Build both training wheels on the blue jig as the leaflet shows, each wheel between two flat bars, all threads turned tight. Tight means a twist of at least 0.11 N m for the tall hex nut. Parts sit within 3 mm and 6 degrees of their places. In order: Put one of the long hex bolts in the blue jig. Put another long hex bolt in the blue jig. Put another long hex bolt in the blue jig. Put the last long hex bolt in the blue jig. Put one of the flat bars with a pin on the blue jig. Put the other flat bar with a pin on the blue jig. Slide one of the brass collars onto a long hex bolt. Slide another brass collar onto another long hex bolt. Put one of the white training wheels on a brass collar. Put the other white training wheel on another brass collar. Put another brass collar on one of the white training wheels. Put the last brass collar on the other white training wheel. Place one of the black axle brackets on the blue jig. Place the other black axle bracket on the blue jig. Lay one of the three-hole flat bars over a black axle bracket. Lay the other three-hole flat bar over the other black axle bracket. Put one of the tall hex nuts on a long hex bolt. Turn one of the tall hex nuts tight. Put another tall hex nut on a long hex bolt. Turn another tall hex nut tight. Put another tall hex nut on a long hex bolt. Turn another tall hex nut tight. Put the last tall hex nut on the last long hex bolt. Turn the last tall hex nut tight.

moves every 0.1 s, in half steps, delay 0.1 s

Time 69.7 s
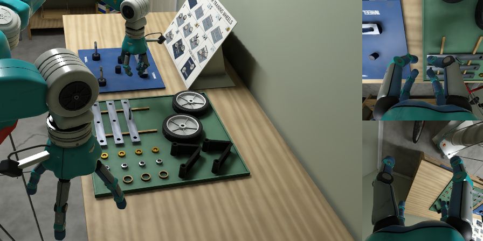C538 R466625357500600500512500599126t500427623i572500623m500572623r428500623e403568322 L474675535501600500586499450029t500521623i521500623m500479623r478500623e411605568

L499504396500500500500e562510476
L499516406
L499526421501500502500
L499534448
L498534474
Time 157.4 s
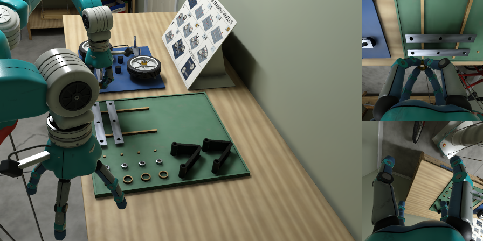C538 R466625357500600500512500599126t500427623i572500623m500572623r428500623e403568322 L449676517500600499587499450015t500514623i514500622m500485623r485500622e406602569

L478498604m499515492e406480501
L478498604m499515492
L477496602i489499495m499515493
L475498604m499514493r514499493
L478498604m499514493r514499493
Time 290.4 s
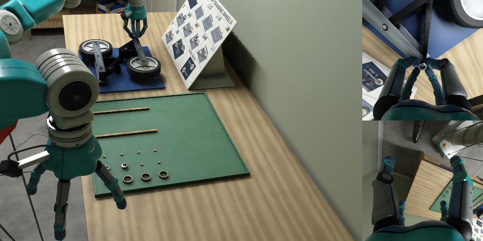C538 R466625357500600500512500599126t500427623i572500623m500572623r428500623e403568322 L467684621500600500406500465016t500514624i515500624m500484624r484500624e418623569

L500498500500558500500t500497498i494500497m500503498r504500498
L500498500500586500500t500493497i488500495m500508496r508500496
L499498498500604500500t500490495i485500493m500511494r511500494
L498498501499612498500t500491496i486500494
L498498501499616498500
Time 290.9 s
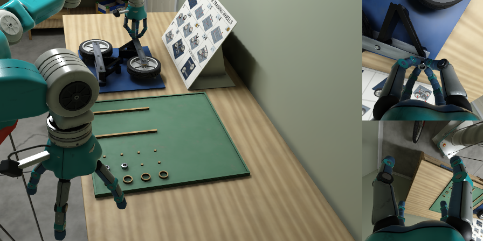C538 R466625357500600500512500599126t500427623i572500623m500572623r428500623e403568322 L467684621500600500402500522013t500513623i514500624m500486623r486500623e417623569

L500496500500616500500t500491496i486500493m500512494r512500494
L500496500500616500500t500490495i484500492m500513493r513500493
L500498500500616500500t500489494i483500491m500514492r515500492
L497498500500616500500t500490495i484500492m500513493r513500493
L497496500500614500500i483500491m500514492r514500492
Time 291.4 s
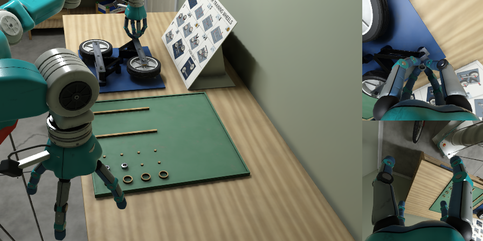C538 R466625357500600500512500599126t500427623i572500623m500572623r428500623e403568322 L468684621500600500472500596012t500512623i514500624m500487623r486500623e417623569

L500496500500616500500t500489494i482500491m500515492r515500492
L500498500500616500500t500492496i487500494m501511495r511500495
L498496501500614500500t500491496i486500493m501512494r512500494
L498498501500616500500t500490495i484500492m501514493r514500493
L497498500500618500500t500492496i487500493m501511494r511500494
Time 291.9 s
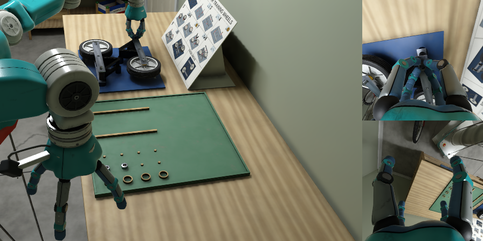C538 R466625357500600500512500599126t500427623i572500623m500572623r428500623e403568322 L468684621500600500570500572012t500512623i514500624m500486623r486500623e417624570

L497498500500616500500t500492496i485500493m501513494r512500494
L498498501498614501500t500490495i484500492m501514493r514500493
L498498501498616501500t500492496i487500493m501511494r511500494
L500498500500616500500m501511494
L498498501500616500500i486500493m501512494r512500494
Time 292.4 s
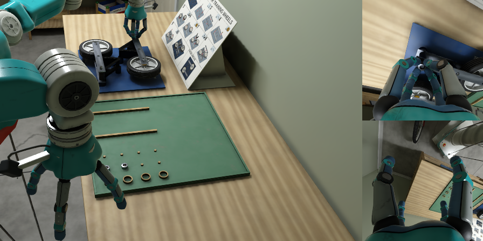C538 R466626357500600500512500599126t500427623i572500623m500572623r428500623e403568322 L468684621500600500596500473012t500512623i514500624m500486623r486500623e417624569

L497498500500616500500i487500494m501512494r511500495
L497498500500614500500
L498498501500614500500
L498498501498616501500
L498498501498614501500i486500493m501512494r512500494
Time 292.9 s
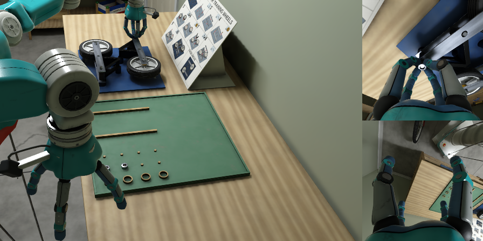C538 R466626357500600500512500599126t500427623i572500623m500572623r428500623e403568322 L467684621500600500523500403012t500512623i514500624m500486623r486500623e416624570

L500498500500598500500t500491495i485500492m501514493r514500493
L498498501500574500500t500493496i488500494m501511495r511500495
L498496501500542500500t500498499i496500499m500504499r504500499
L500498500500514500500t500501500i501500500m500499500r499500500
L500498500t500502500i502500500m500498500r498500500
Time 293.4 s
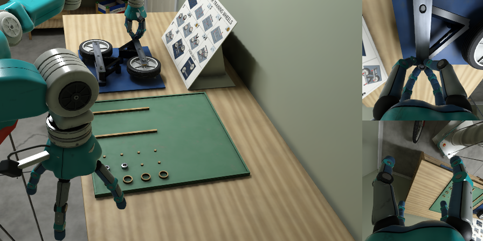C538 R466625357500600500512500599126t500427623i572500623m500572623r428500623e403568322 L467684621500600500449500414013t500512623i514500624m500486623r486500623e417625570

Lt500503500i503500500m500496500r497500500
Lt500504500i504500500m500495500r496500500
Lt500511499i508500499m500492499r491500499
Lt500509500m500494500r494500500
Lt500506500i505500499
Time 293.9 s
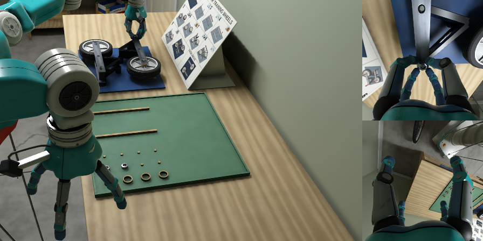C538 R466626357500600500512500599126t500427623i572500623m500572623r428500623e403568322 L468684621500600500449500414024t500518624i519500624m500481623r481500623e417625570

Lt500501500r498500500
Lm500499500
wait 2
L498496501500472500500
L497496500500440500500
L497496500500414500500
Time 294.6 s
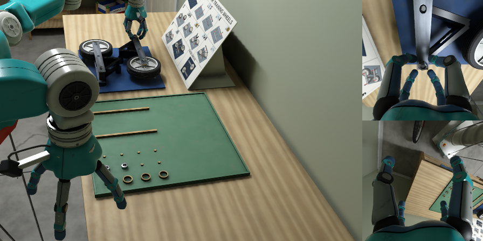C538 R466625357500600500512500599126t500427623i572500623m500572623r428500623e403568322 L468684621500600500455500410034t500524623i524500623m500477623r476500623e417625570

L498496501502396499500
L500498500502386499500
L498498501500384500500
L499498498500384500500
L499498498500384500500
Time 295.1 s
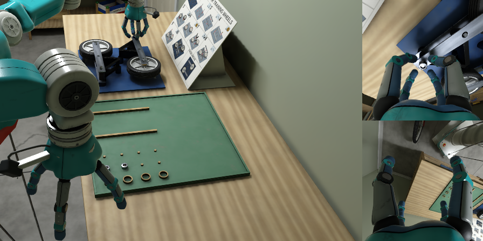C538 R466625357500600500512500599126t500427623i572500623m500572623r428500623e403568322 L467684621500600500546500411034t500524623i524500623m500477623r476500623e417625570

L498498501502386499500
L498498501502386499500
L498498501500384500500
L500496500500384500500
L499498498502384499500
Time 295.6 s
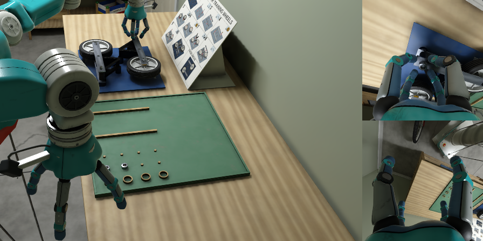C538 R466625357500600500512500599126t500427623i572500623m500572623r428500623e403568322 L467684621500600500600500496034t500524623i524500623m500477623r476500623e417624570

L497496500502384499500
L497496500500384500500
L500498500500384500500
L500500500500384500500
L498498501502386499500
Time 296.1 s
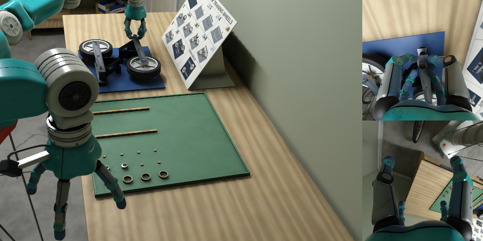C538 R466625357500600500512500599126t500427623i572500623m500572623r428500623e403568322 L467684621500600500551500586034t500524623i524500623m500477623r476500623e417624570

L498496501502386499500
L498496501500384500500
L500498500500384500500
L500500500500386500500
L499498498500386500500
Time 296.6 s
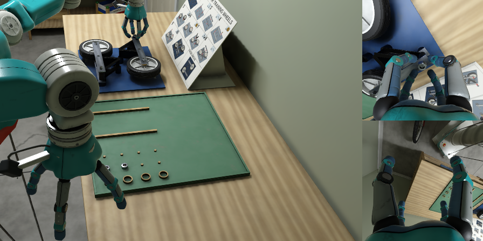C538 R466626357500600500512500599126t500427623i572500623m500572623r428500623e403568322 L467684621500600500450500586034t500524623i524500623m500477623r476500623e417623570

L499496498500384500500t500495500i496500500m500504500r504500500
L498496501502384499500i495500500m500505500r505500500
L498498501502386499500t500495500i495500500m500505500r505500500
L497498500500404500500t500495500i495500500m500505500r505500500
L497498500500426500500t500495500i495500500m500505500r505500500
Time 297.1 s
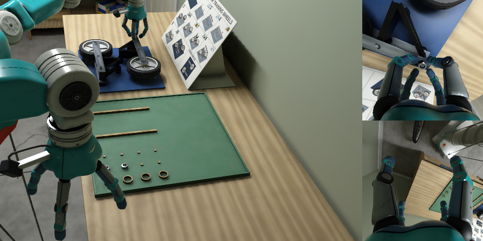C538 R466626357500600500512500599126t500427623i572500623m500572623r428500623e403568322 L467684621500600500400500499025t500519623i520500623m500480623r480500623e417623570

L498498501500456500500t500495500i495500500m500505500r505500500
L498496501500488500500t500495500i495500500m500506500r505500500
L500498500500526500500t500498500i495500500m500506500r505500500
L500498500500558500500t500500499i499500500m500501500r505500500
L500498500500586500500t500496498i496500498m500504497r503500498
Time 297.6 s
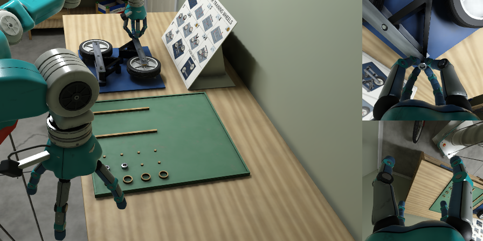C538 R466625357500600500512500599126t500427623i572500623m500572623r428500623e403568322 L467684621500600500404500472016t500514624i515500624m500485624r486500624e417623569

L497498500500606500500t500492496i491500495m500510495r509500495
L497498500500614500500t500488495i485500492m500515492r513500492
L500498500498614501500t500488494i483500491m500517491r515500491
L500498500498614501500
L500496500500616500500
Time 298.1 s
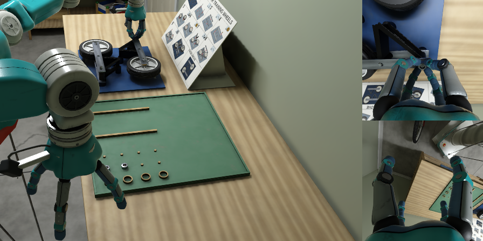C538 R466625357500600500512500599126t500427623i572500623m500572623r428500623e403568322 L467684621500600500420500560013t500513623i514500623m500487623r487500623e417623570

L497496500500616500500
L497498500500616500500i484500492
L498498501500616500500
L498496501498616501500
L498496501498616501500
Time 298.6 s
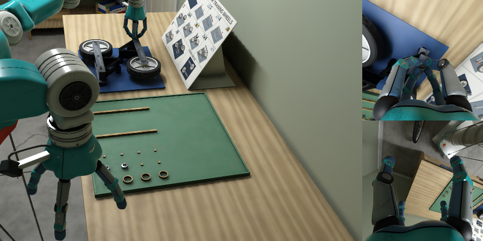C538 R466626357500600500512500599126t500427623i572500623m500572623r428500623e403568322 L467684621500600500514500599013t500513623i514500623m500487623r487500623e416624570

L500498500500614500500
L497498500500614500500
L497496500500616500500
L498498501498616501500
L498498501498616501500
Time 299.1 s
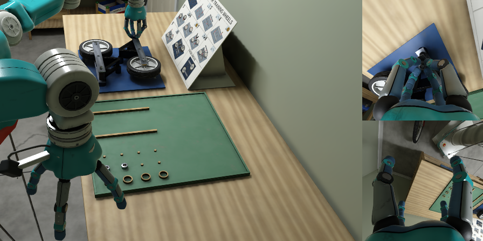C538 R466626357500600500512500599126t500427623i572500623m500572623r428500623e403568322 L467684621500600500593500536013t500513623i514500623m500487623r487500623e416624570

L500498500499616498500
L498498501499616498500
L498496501500616500500
L498498501500616500500
L498498501500614500500
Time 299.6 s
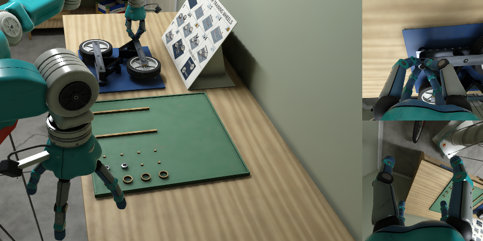C538 R466625357500600500512500599126t500427623i572500623m500572623r428500623e403568322 L467684621500600500576500435013t500513623i514500623m500487623r487500623e416625570

L497498500498614501500
L499498498498616501500
L500498500500614500500
L498498501500596500500
L498496501500574500500t500492496i488500494m500512494r511500495
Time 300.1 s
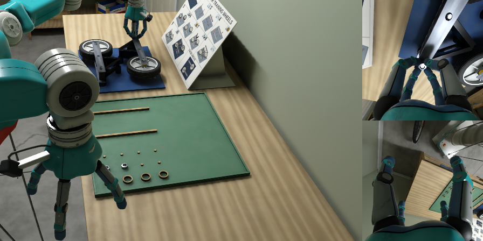C538 R466626357500600500512500599126t500427623i572500623m500572623r428500623e403568322 L467685621500600500481500402013t500513623i514500623m500487623r487500623e416625570

L500496500500542500500t500497499i496500498m500504498r504500498
L500498500500516500500t500501500i501500500m500499500r499500500
Lt500502500i502500500m500498500r498500500
Lt500503500i503500500m500497500r497500500
Lt500504500i504500500m500496500r496500500
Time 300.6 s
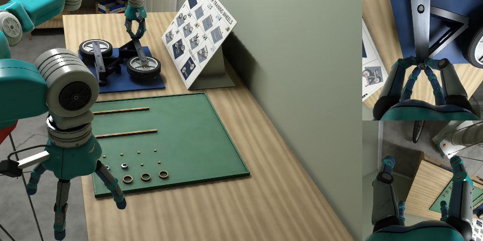C538 R466625357500600500512500599126t500427623i572500623m500572623r428500623e403568322 L467684621500600500448500414017t500515624i516500624m500485624r485500623e417625570

Lt500509500i508500500m500492500r491500500
Lr493500500
Lt500505500
hold
hold
hold
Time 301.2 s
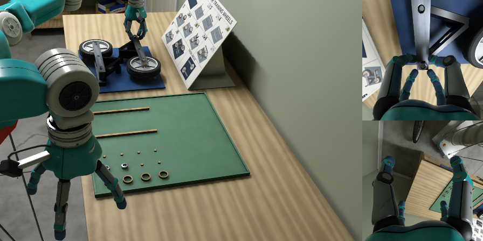C538 R466625357500600500512500599126t500427623i572500623m500572623r428500623e403568322 L468685621500600500448500414033t500524624i524500624m500477624r477500623e417625570

L497496500500472500500
L497494500500440500500
L497494500502412499500
L498496501502394499500
L498498501500388500500
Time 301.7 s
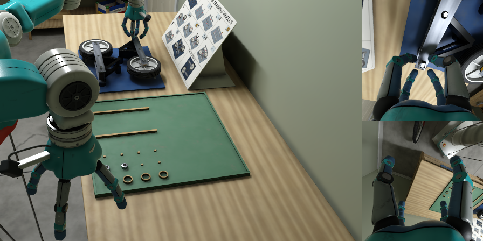C538 R466626357500600500512500599126t500427623i572500623m500572623r428500623e403568322 L467684621500600500495500400034t500524624i524500624m500477624r477500623e416625570

L500498500500386500500
L500498500500384500500
L498496501502384499500
L497498500502384499500
L497498500500384500500
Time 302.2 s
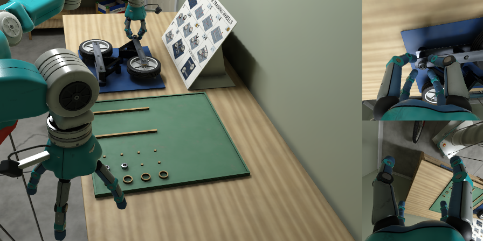C538 R466626357500600500512500599126t500427623i572500623m500572623r428500623e403568322 L467684621500600500584500447034t500524624i524500624m500477624r477500623e416625570

L499498498500386500500
L500498500500384500500
L498496501502384499500
L500498500502384499500
L498498501500384500500
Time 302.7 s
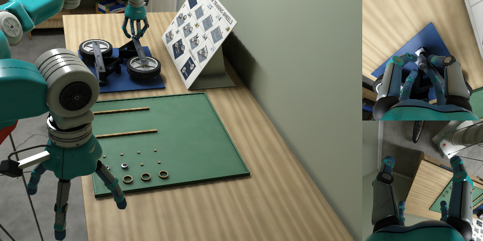C538 R466626357500600500512500599126t500427623i572500623m500572623r428500623e403568322 L467684621500600500588500548034t500524624i524500624m500477624r477500623e416624570

L500498500500386500500
L499498498500386500500
L497496500500384500500
L498496501500384500500
L500498500502386499500
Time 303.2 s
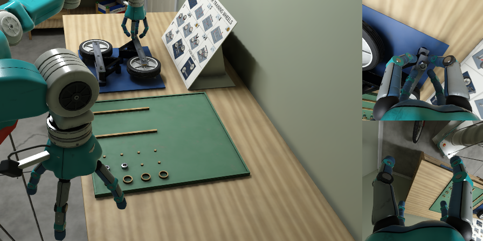C538 R466625357500600500512500599126t500427623i572500623m500572623r428500623e403568322 L467684621500600500500500600034t500524624i524500624m500477624r477500623e417624570

L500498500502386499500
L497498500500384500500
L497498500500384500500
L500498500500384500500t500494499i495500499m500505499r504500500
L500496500502384499500i494500499m500506499r505500500
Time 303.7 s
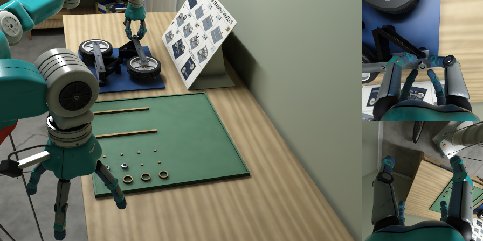C538 R466625357500600500512500599126t500427623i572500623m500572623r428500623e403568322 L467684621500600500413500549034t500524624i524500624m500477624r477500623e417623570

L498498501500388500500t500494500m500506500r505500500
L498498501500404500500t500495500i495500500m500505500r505500500e504496495
L500498500500426500500t500495500i496500500m500505500r505500500
L497496500500458500500t500495500i496500500m500505500r505500500
L497498500500490500500t500500499i495500500m500505500r505500500
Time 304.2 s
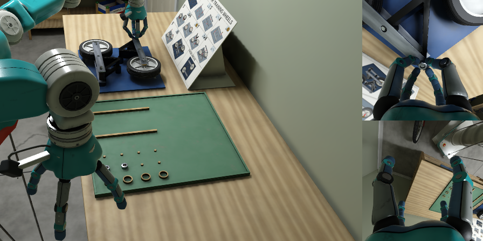C538 R466626357500600500512500599126t500427623i572500623m500572623r428500623e403569322 L467684621500600500406500467018t500516624i517500623m500484623r484500623e418623569

L498498501500526500500t500501500i495500500m500501500r506500500
L500498500500556500500i495500500
L499498498500586500500t500495498i496500498m500506497r504500497
L497498500500606500500t500491496i491500494m500512494r510500493
L498498501500614500500t500488494i486500491m500517491r516500490
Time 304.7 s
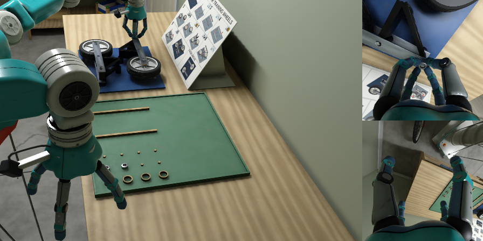C538 R466626357500600500512500599126t500427623i572500623m500572623r428500623e403569322 L467684621500600500401500512016t500515623i514500624m500485624r486500624e417622570

L498498501498614501500i486500492
L497496500498616501500t500490495r515500492
L497496500500616500500
L498496501500616500500
L498496501500616500500
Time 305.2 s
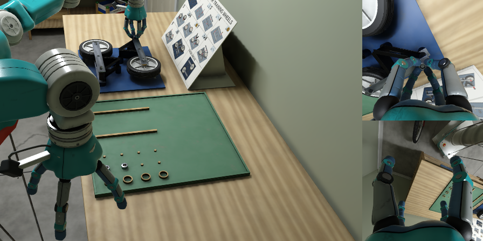C538 R466625357500600500512500599126t500427623i572500623m500572623r428500623e403569322 L467684621500600500462500593014t500514623i513500622m500487623r487500623e417623570

L500496500500614500500
L498496501500614500500
L498496501500616500500
L497496500498616501500
L497496500498616501500
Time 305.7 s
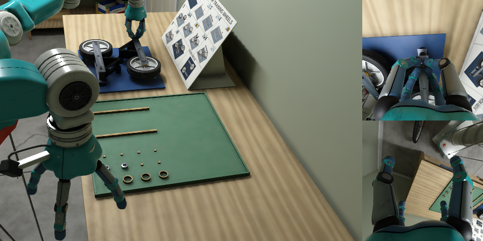C538 R466625357500600500512500599126t500427623i572500623m500572623r428500623e403569322 L467684621500600500562500578014t500514623i513500622m500487623r487500623e417623570

L500496500499616498500
L498496501499616498500
L498496501500616500500
L499496498500616500500
L499496498500616500500
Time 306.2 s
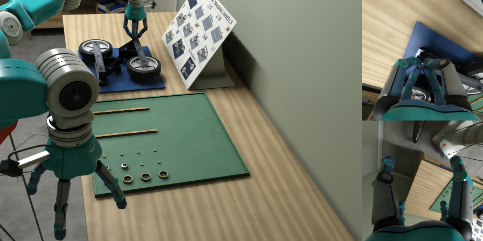C538 R466625357500600500512500599126t500427623i572500623m500572623r428500623e403569322 L467684621500600500599500483014t500514623i513500622m500487623r487500623e417624570

L498496501500614500500t500490495m500516491r514499493
L498496501500616500500
L499496498500616500500
L499496498498616501500
L498496501498614501500
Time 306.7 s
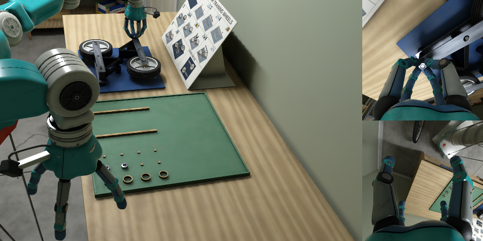C538 R466625357500600500512500599126t500427623i572500623m500572623r428500623e403569322 L467685621500600500533500406014t500514623i513500622m500487623r487500623e416624570

L500496500500612500500
L497496500500598500500
L497496500500576500500t500492496i490499495m500512493r511499494
L500496500500542500500t500497499i497500498m500504498r504500498
L500496500500516500500t500501500i501500500m500499500r499500500
